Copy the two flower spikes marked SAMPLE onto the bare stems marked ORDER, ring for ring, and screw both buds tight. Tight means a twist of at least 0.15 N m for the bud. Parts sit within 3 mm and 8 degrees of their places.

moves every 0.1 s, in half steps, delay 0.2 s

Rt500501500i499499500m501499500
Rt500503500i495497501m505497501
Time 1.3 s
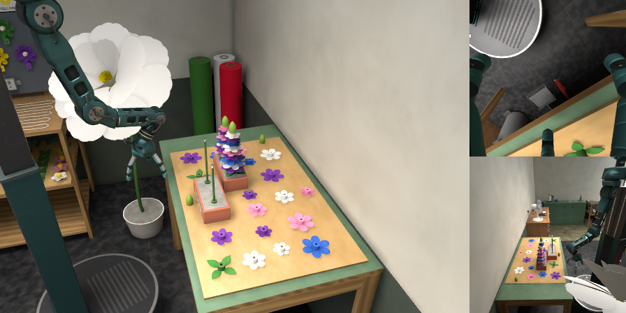C534 R407738579500600500581500559148t500416653i573542653m427542653e374653552

Rt500522506i483490505m517490505
Rt500525507i483490505m517490505
Rt500525506i483490504m517490504
Rt500517502i483490502m517490502
Rt500510500i483490501m517490501
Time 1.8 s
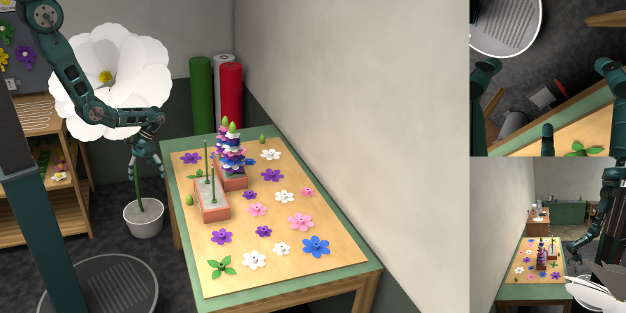C534 R407738579500600500581500559129t500428656i564537655m436537655e374653552

Rt500507499i483490500m517490500
Rt500507499i487493499m517490499
Rt500509498i491495498m517490497
Rt500510497i494496498m517490496
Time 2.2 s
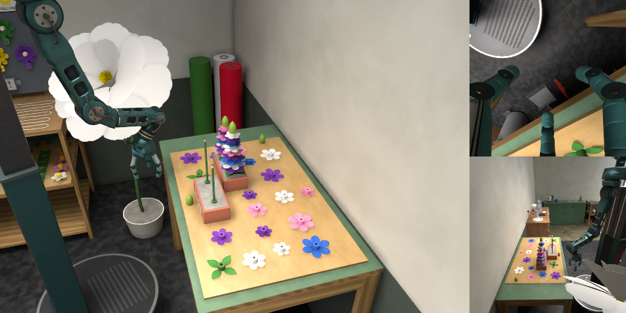C534 R407738579500600500581500559079t500450659i541523658m459523658e374653552

Rt500509496i495497497m516491495
Rt500509496i495497497m516491494
Rt500507496i495497497m515491493
R502500500500506500500m515491492
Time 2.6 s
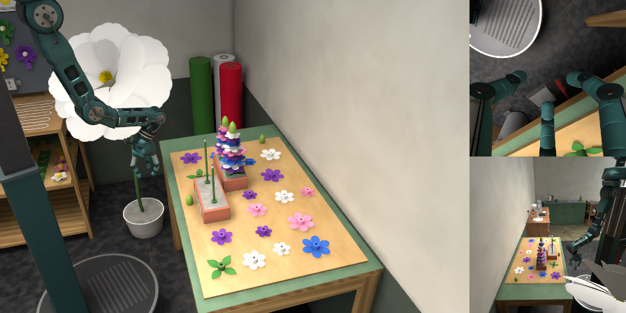C534 R407738579500600500581500559048t500462656i531518656m479512655e374653552

R504500498502516500500t500502499m514492491
R512500496504530500500i499499499m514492490
R518500494508542502500m513493489
R526500490512550504500m512493488
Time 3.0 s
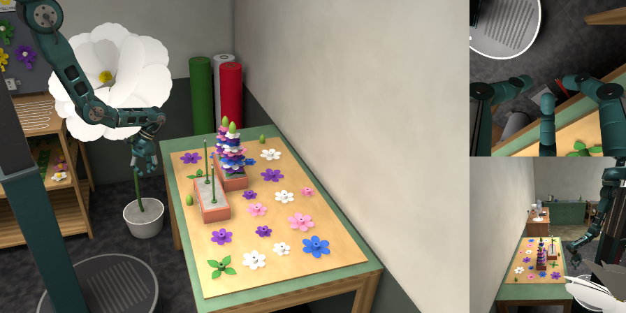C534 R407738579500600500584500555027t500469652i526515653m497502646e375653551

R532500487516556504500m511493488
R538500485520558502500m510494488
R540498483524556500500m507496489
R542498481526554498500m504498491
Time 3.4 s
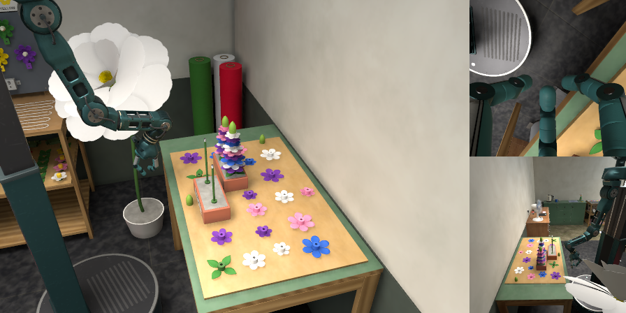C534 R411738578499600507596499529031t500469653i525515652m510494634e377653549

R544496477526554496500m502499493
R544496475526554494500m501499493
R546496475526554492500m501499494
R551496473526554488500t500504497m501499493
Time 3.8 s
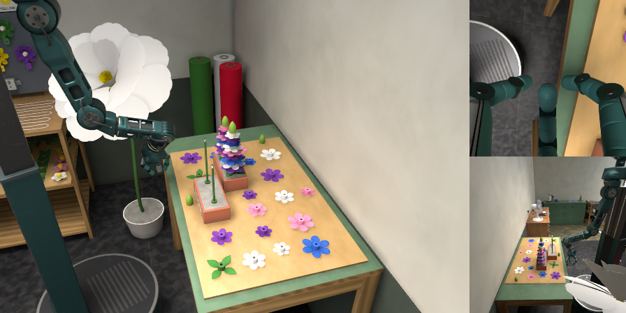C534 R420737575505597523599498488038t500469653i525515652m518489622e377653543

R551496469524554486500m501500493
R549498467520552488500m500500494
R547498469514548490500t500503497m500500494
R537498473508540492500t500503497m500500494
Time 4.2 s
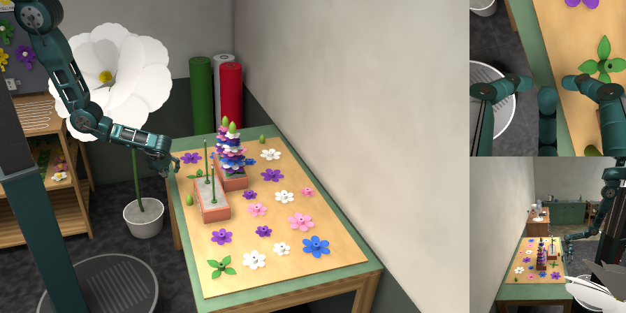C534 R431736569522591536587498450037t500471651i525515652m520489614e374654539

R524498480504532496500t500503497m499500494
R514500488502520498500t500503498m499500494
R506500496m499501494
hold
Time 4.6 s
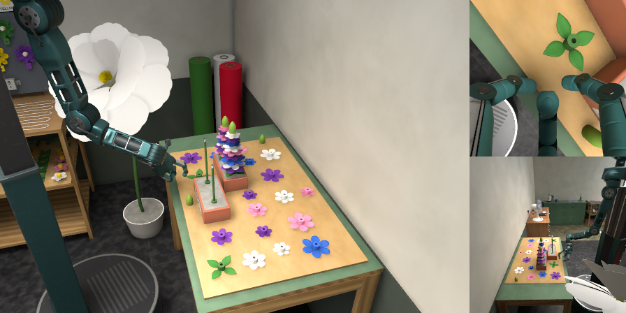C534 R440735563540585534565500424034t500475647i525515652m520489605e371654538

hold
B502500500
B511500500
B526500500
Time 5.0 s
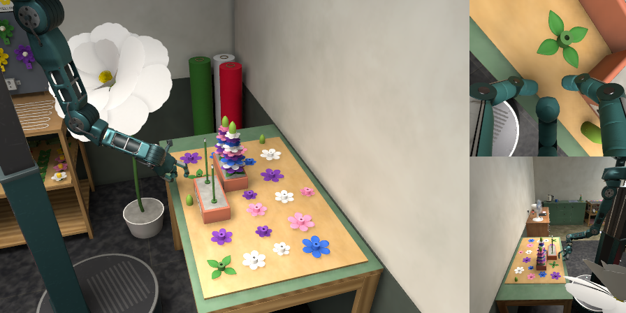C534 R441735562542585532562500421032t500477646i525515652m519489599e371654537

B541500500
B547500501
B543500501
B531500501
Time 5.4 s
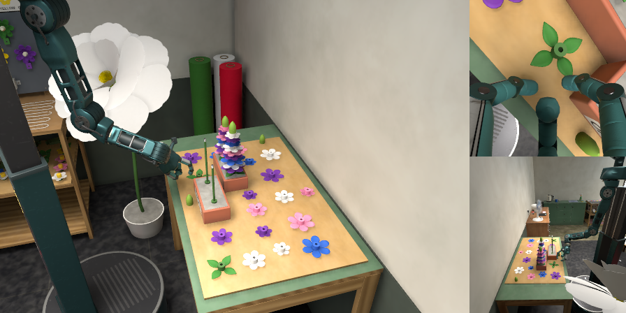C534 R445735566542584533562500422032t500477646i525515652m519489599e378654543

hold
hold
hold
hold
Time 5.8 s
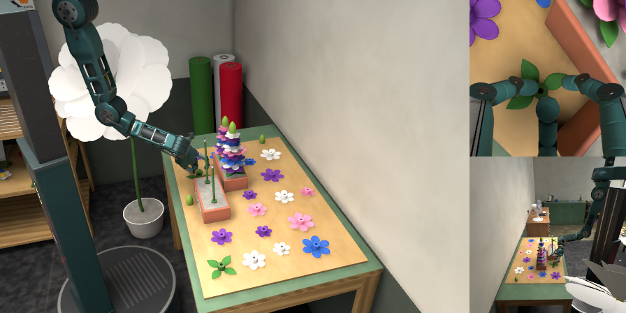C534 R461736577541585532562500422032t500477646i525515652m519489599e389654551

hold
hold
hold
hold
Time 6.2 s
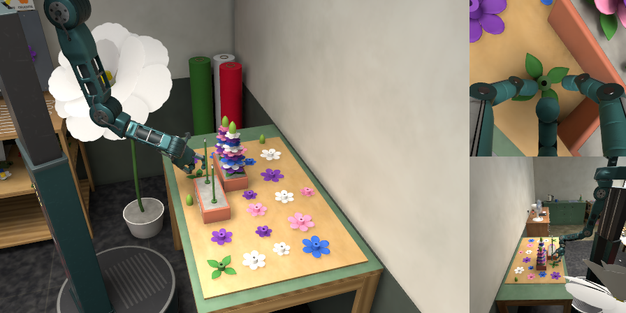C534 R458735575542585533562500422032t500477646i525515652m519489599e389654551

hold
hold
R500504500t500500499
R500518502
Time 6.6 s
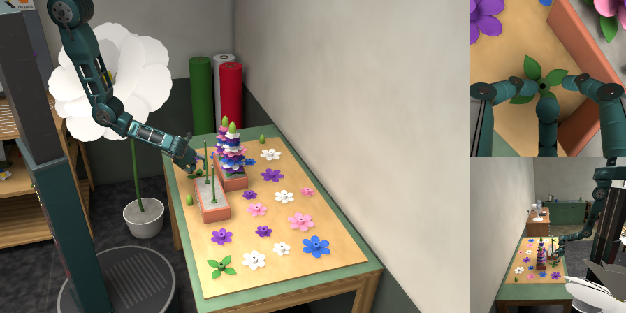C534 R459735576542585533562500422032t500477646i525515652m519489599e389654551

R498530502
R498536500t500501499
R498532500
R498520500
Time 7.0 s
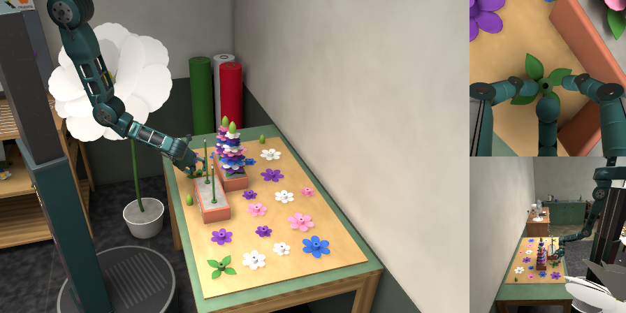C534 R459739576541585533562500422032t500477645i525515652m519489599e390654550

hold
hold
hold
R500500500t500502500i496498501
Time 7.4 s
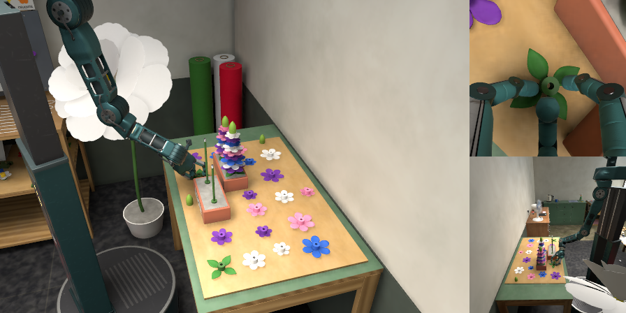C534 R458743576542585533562500422032t500478644i525515652m519489599e394653550

hold
Ri496498501
Ri496498501
Ri496498501
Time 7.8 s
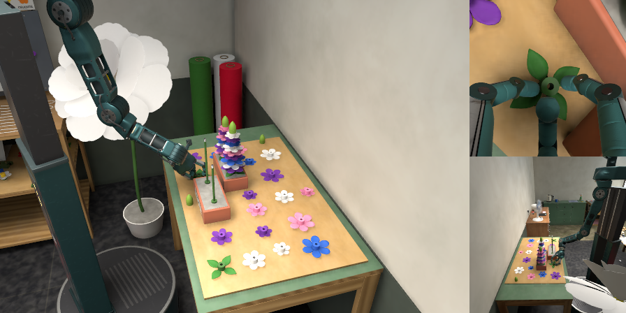C534 R458743576542585533562500422029t500480644i523513653m519489599e394653550

Ri496498501
Ri496498501
Ri496498500
Rt500500499i496498500
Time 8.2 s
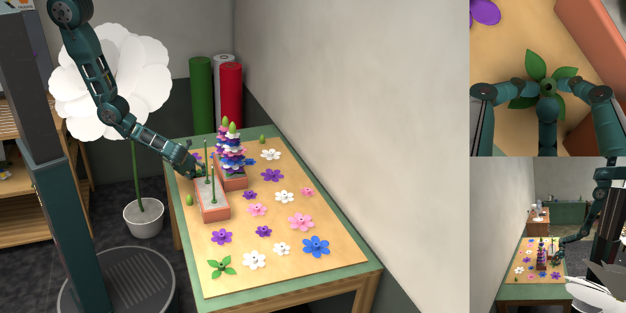C534 R458743576542585533562500422026t500480644i519511654m519489599e394653550

hold
Rt500499499i496498501
Rt500499499i495497500
R500496500
R506478500t500502498
R512452502502502500500t500504498
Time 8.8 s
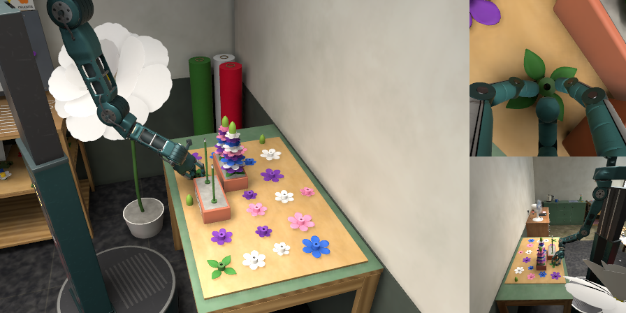C534 R458743576542585533562500422024t500479644i516509657m519489599e394653550

R514418502t500506497
R512392500502504498500t500508496
R508376498500506498500t500510496
R504368498498510500500t500510496
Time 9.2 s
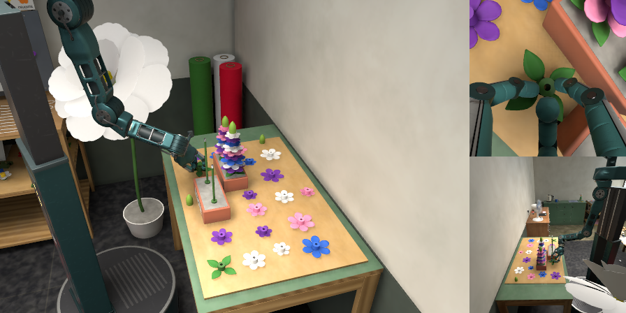C534 R461731576542585533561500421024t500480643i516509657m519489599e389654551

R504366494498516500500
R504366490498524500500
R510368478500534500500
R513372466502542498500
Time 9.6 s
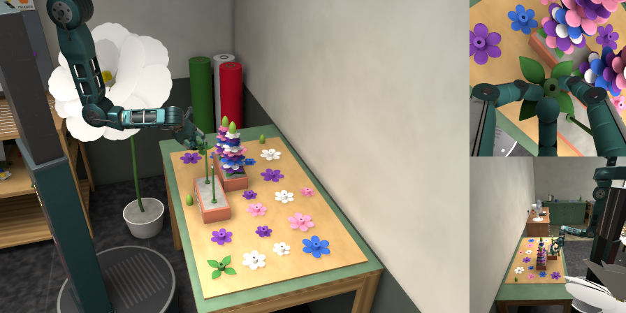C534 R462704575545585528554499416023t500486641i521512658m519489599e380655552

R515380448504548498500
R517394430504552496500
R522430412504550496500
R522472406502544496500
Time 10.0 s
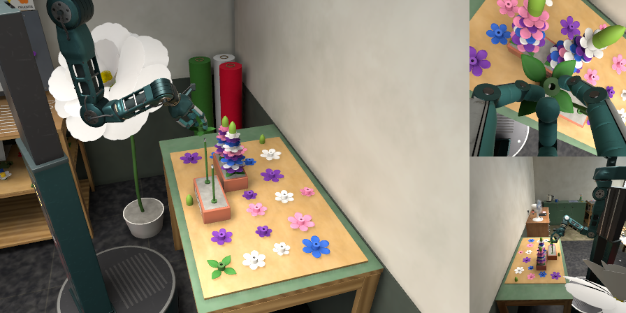C534 R464678566552584514526500403023t500487640i521512658m519489599e379655552

R515510428500530498500
R509528458500518500500
R504522484
R500508496
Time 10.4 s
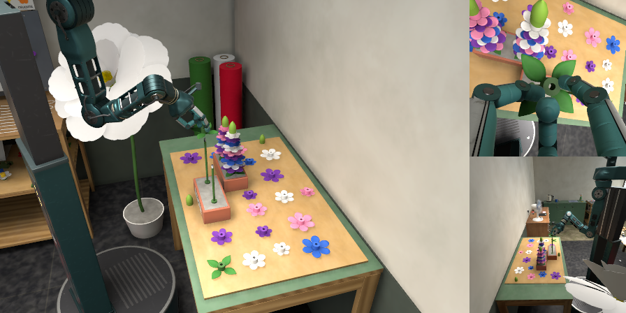C534 R468674549555583501499501400023t500487640i521512659m519489599e380655551

hold
R500500500
hold
hold
hold
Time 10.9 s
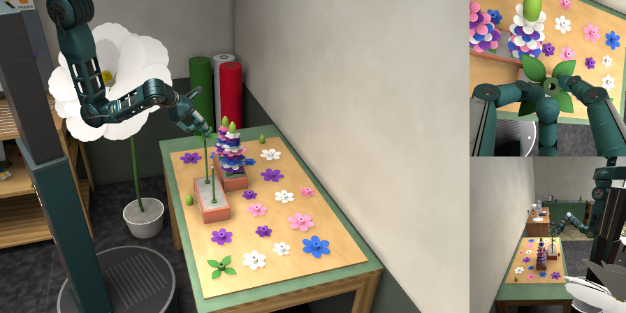C534 R468676548555583499497501400023t500487640i521512659m519489599e379655551

R502500502
hold
hold
hold
R498502502500500508500
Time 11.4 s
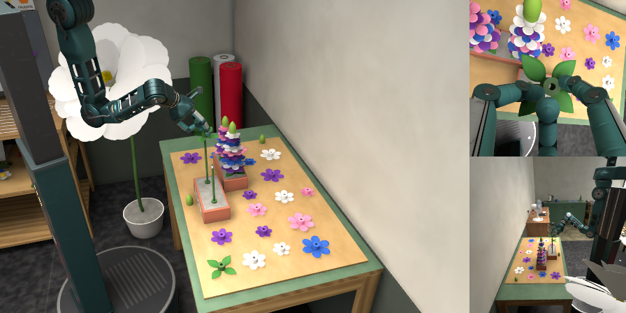C534 R469676548555583499497501400023t500487640i521512659m519489599e380655551

R496504504498500516500
R496506504498500514500
R500508502
R500510502
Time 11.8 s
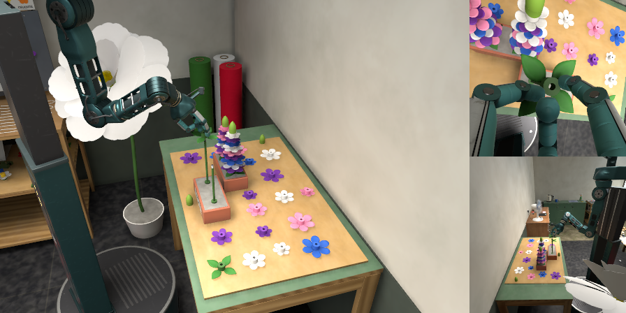C534 R468676549550587499497500400023t500487640i521512659m519489599e382655551

R498510502
R498512500
R500512500
hold
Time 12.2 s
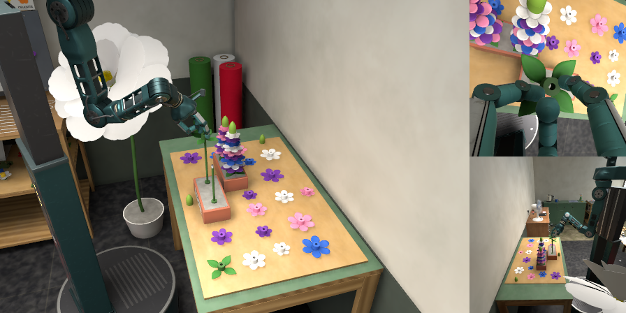C534 R468678549548587499497500400023t500487640i521512659m519489599e382655551

hold
hold
hold
hold
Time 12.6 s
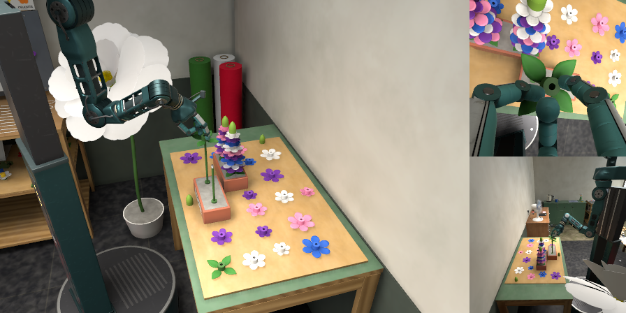C534 R468680549548587499497500400023t500487640i521512659m519489599e381655551

hold
R498500500
hold
hold
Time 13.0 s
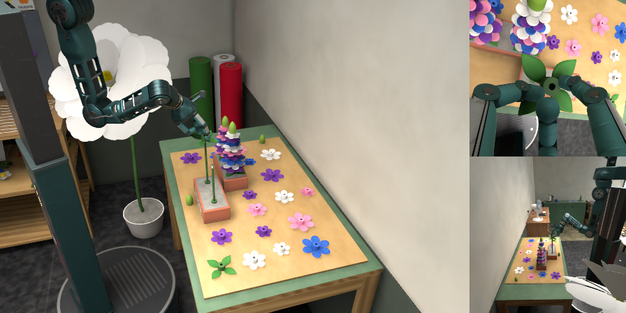C534 R468680549549587499497500400023t500487640i521512659m519489599e382655551

hold
hold
R502504498
R502508498
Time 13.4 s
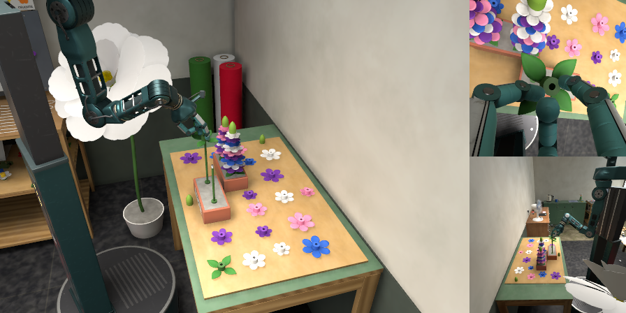C534 R468680549549587499497500400023t500487640i521512659m519489599e381655551

R502510500
R500512500
R500512498
R500512498
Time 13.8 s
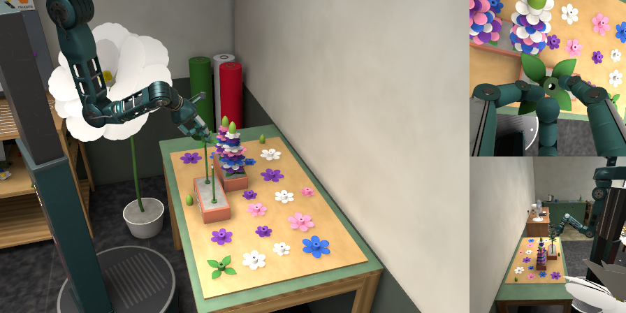C534 R468681549549587499497500400023t500487640i521512659m519489599e381655551

R500510498t500491505
R500508498t500488505
Rt500488505
Rt500496502
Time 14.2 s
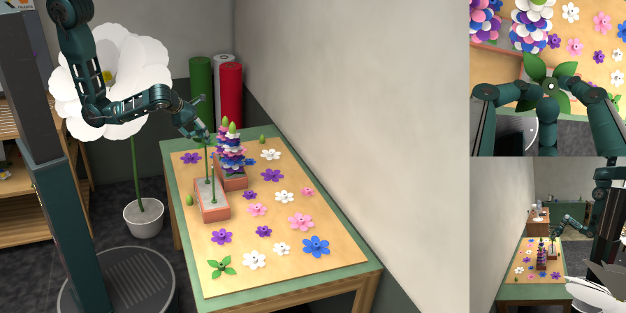C534 R468683549549587498497500400024t500483643i519511658m519489599e380655551

Rt500502500
Rt500505499
hold
hold
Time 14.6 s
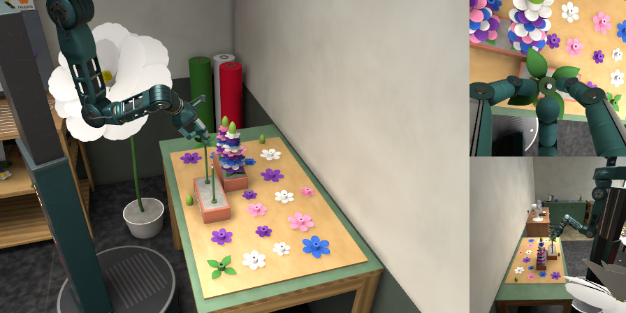C534 R468683549549587498497500400026t500477645i517510657m519489599e380655551

R500500500
hold
hold
Rt500501499
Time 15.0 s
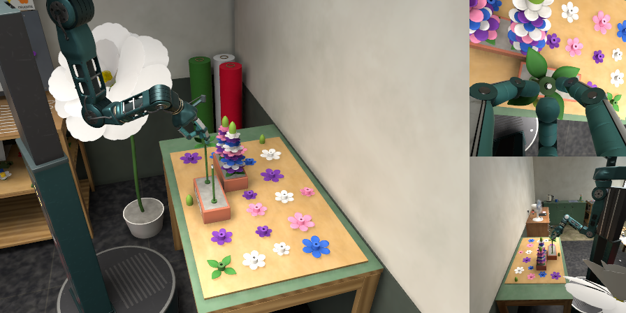C534 R468683548549587498497500400024t500479645i517510657m519489599e380655551

hold
R498506502
R498526502
R498552502498500500500t500501499
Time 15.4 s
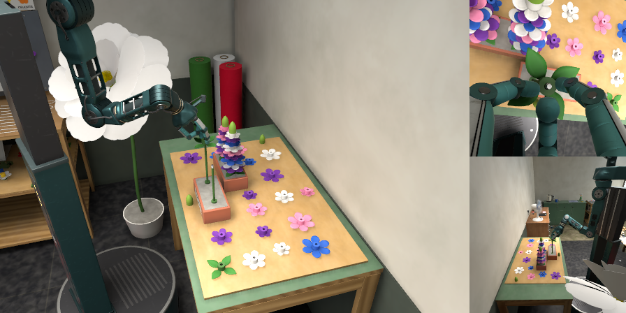C534 R468684548549587499497500400024t500480644i517510657m519489599e381655551

R498580504498500498500t500501498
R498598504498500498500
R496608504498500498500t500501498
R496608504t500500501
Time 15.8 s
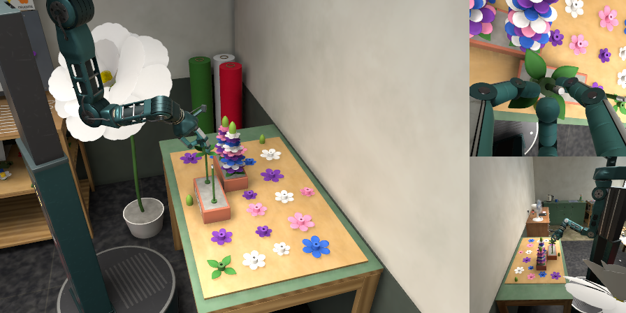C534 R468696549549587498497499400024t500481643i517510657m519489599e378655552

R496606506498500498500t500499502
R496598506496500498500
R496578504
R496552504
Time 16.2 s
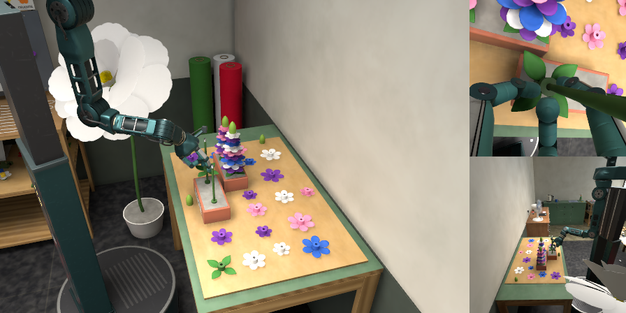C534 R468717549551586496497498400025t500481643i519511658m519489599e376655553

R496526504
R496510502
hold
hold
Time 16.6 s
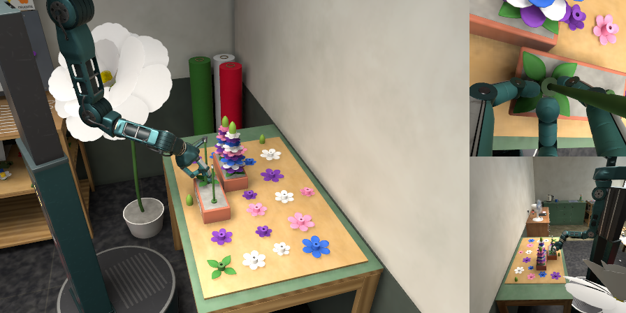C534 R468726549551586495497497400026t500480644i519511658m519489599e378655552

hold
Rt500498501i504502500
hold
Ri504502500
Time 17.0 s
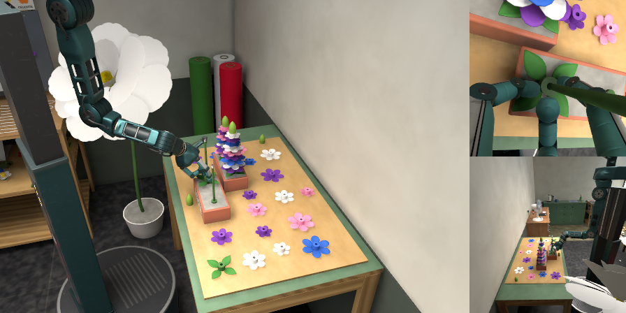C534 R468726549551586495497497400026t500480644i519511658m519489599e378655552

Ri504502499
Ri502501499
Ri499499499
Ri499499499
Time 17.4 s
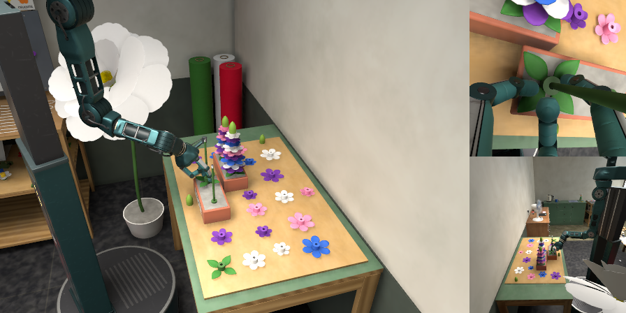C534 R467726549551586496497497400031t500478645i524514657m519489599e378655552

Ri502501499
Ri504502499
hold
Ri503502499
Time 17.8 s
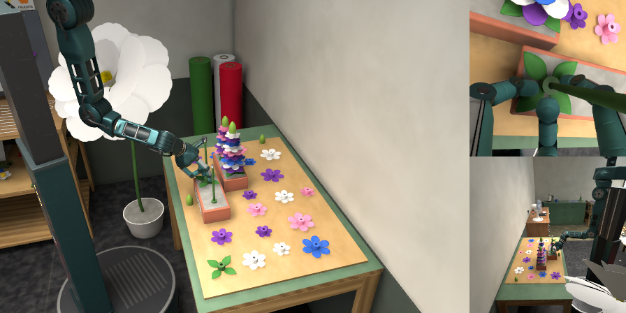C534 R468726549551586496497497400031t500478645i524514656m519489599e378655552

hold
R498498500i501500499
R482486498i499500499
R462474499500502500500i499499498
R442468523500504500500
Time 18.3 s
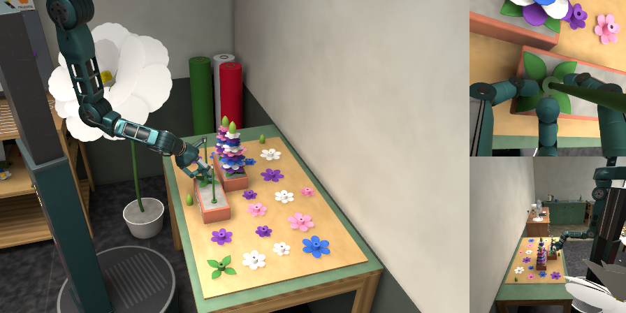C534 R467726549551586496497497400034t500478645i528516655m519489599e378655552

R431470553i498499498
R440474581500494500500
R458482597500482500500
R474494607500482500500
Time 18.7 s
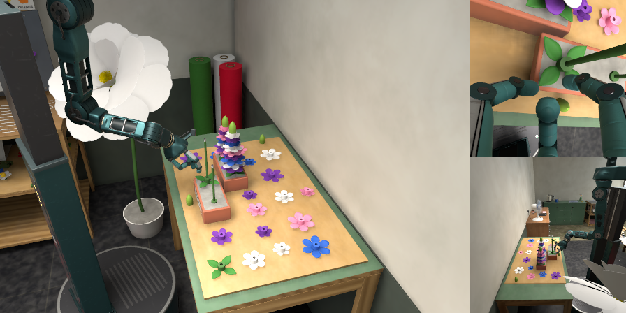C534 R457720554550586495495497400032t500478645i526515653m519489599e365654555

R482504610500488502500
R488514612500492500500
R490520612502496498500
R490528610504496498500
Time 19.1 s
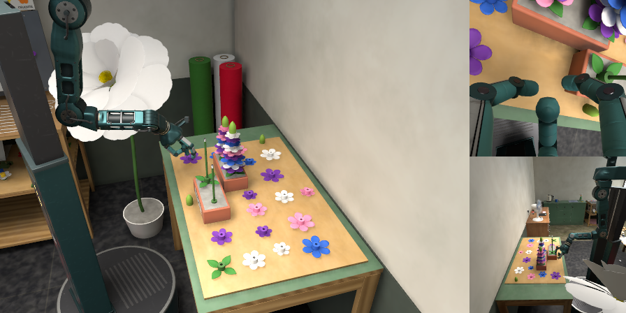C534 R450719578550587499506496400032t500478645i525515652m519489599e358653550

R490534608506492498500
R488544600506490498500
R486550588506490498500
R489550562504492498500
